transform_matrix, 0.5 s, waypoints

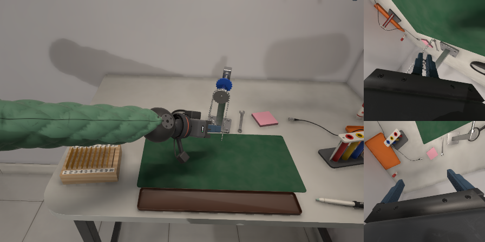R 915 28 460, 0 0 -100, 0 100 0, 110. L 705 285 113, 58 -69 -43, 53 72 -44, 10. Camera 132 298 599, 77 12 -63, 18 -98 3
right matrix: -1.000 -0.001 -0.001 0.915 -0.001 1.000 -0.002 0.028 0.001 -0.002 -1.000 0.460; gripper: 0.110
left matrix: -0.618 0.526 0.584 0.705 -0.034 0.725 -0.688 0.285 -0.785 -0.445 -0.430 0.113; gripper: 0.010

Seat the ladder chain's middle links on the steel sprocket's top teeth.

right matrix: -1.000 0.000 -0.002 0.915 0.000 1.000 -0.003 0.028 0.002 -0.003 -1.000 0.460
left matrix: -0.782 0.400 0.479 0.696 -0.235 0.522 -0.820 0.280 -0.578 -0.754 -0.314 0.138; gripper: 0.008
